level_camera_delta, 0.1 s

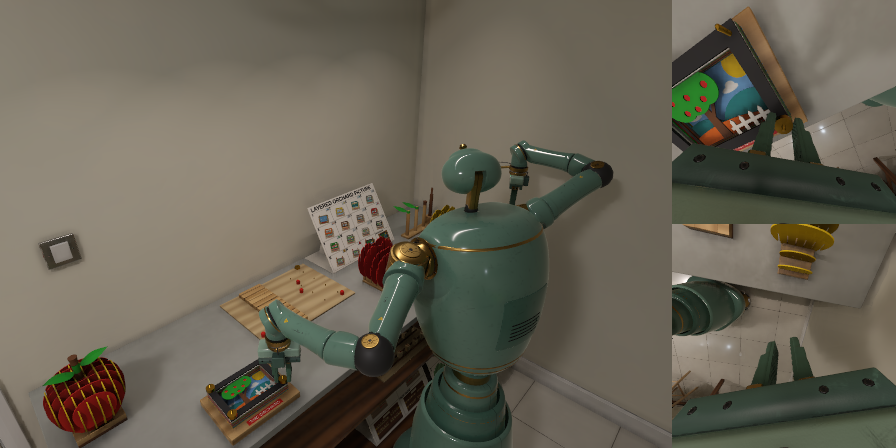R 713 663 1545, -1 100 0, 37 0 93, 18. L -170 881 838, 0 100 0, 100 0 3, 24. Base. Camera 952, -1 44 90, 100 2 0

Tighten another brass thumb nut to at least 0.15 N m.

R500500500 L499500500501556500476 B500500500
